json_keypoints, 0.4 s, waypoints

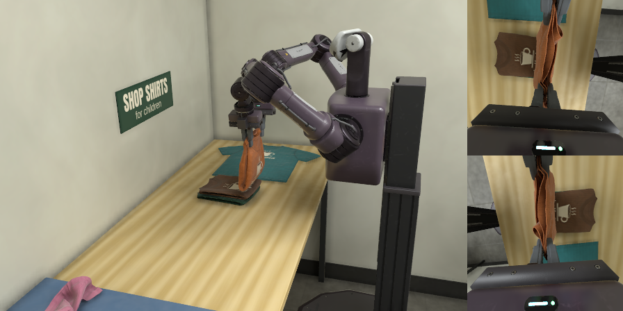R 416 -68 1021, -2 17 -99, 100 3 -2, 7. L 415 61 1023, -2 -17 -98, -100 -1 2, 7. Base. Camera -122 1487 1539, 36 -87 -35, -93 -37 -4
{"right": {"points": [418.0, -88.4, 1139.5, 402.0, -68.2, 1021.5, 429.2, -67.5, 1021.1]}, "left": {"points": [416.6, 81.7, 1141.5, 401.4, 60.6, 1023.6, 428.2, 61.0, 1023.1]}, "base": [0.0, 0.0, 0.000]}

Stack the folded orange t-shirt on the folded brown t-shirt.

{"right": {"points": [409.4, -94.6, 1118.9, 391.4, -74.2, 1001.3, 416.8, -73.7, 1000.2]}, "left": {"points": [407.7, 75.3, 1119.7, 391.2, 54.6, 1002.0, 416.1, 54.6, 1001.2]}, "base": [-0.1, 0.0, 0.000]}
